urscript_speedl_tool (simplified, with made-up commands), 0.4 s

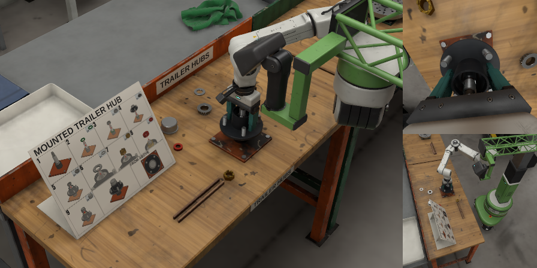R 132 1192 1364, 0 100 0, -75 0 66, 74. Base. Camera 1280, 0 68 74, 100 0 0

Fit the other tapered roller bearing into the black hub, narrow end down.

speedl(in_tool([-0.002, 0.003, -0.165, 0.00, 0.00, 0.00]), a=5)
rq_move(55)
set_base([0.000, 0.000, 0.000])
